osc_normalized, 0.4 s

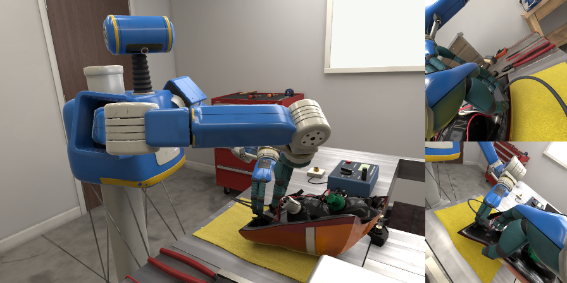R 560 -216 172, -24 -11 -96, -7 99 -10, 58, tips 15 10 124, 21 83 126, 4 83 125. L 492 -135 88, -1 -30 -95, -15 94 -29, 40, tips 16 -19 124, 21 -73 125, 5 -73 125. Base. Camera 672 -841 489, -38 88 -27, 92 38 -6

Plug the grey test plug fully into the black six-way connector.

[0.000, 0.000, 0.000, 0.000, 0.000, 0.000, -0.21, 0.000, 0.000, 0.000, 0.000, 0.000, 0.000, 0.000, 0.000, 0.000, 0.043, 0.009, -0.007, -0.005, -0.040, -0.010, 0.48, 0.000, 0.000, 0.000, 0.000, 0.000, 0.000, 0.000, 0.000, 0.000, 0.000, 0.000, 0.000]
